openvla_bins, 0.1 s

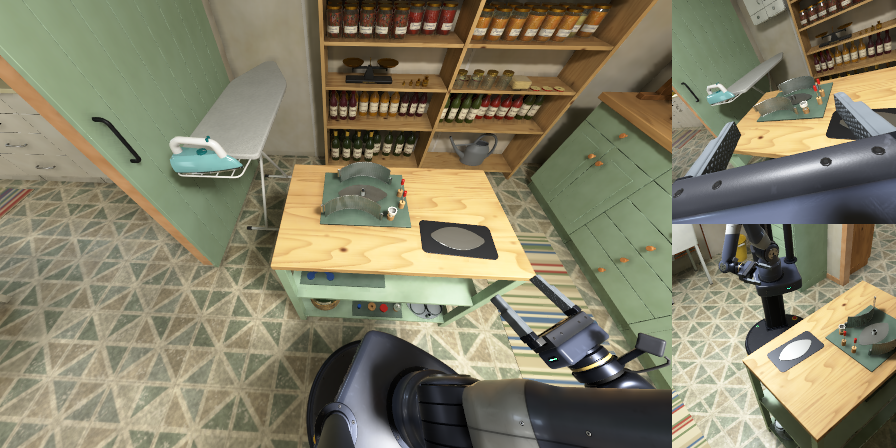R 372 137 454, -39 -70 59, 92 -25 31, 110. Base. Camera 1524, 0 -59 -81

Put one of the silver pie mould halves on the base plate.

129 128 128 128 128 128 255 146 116 134
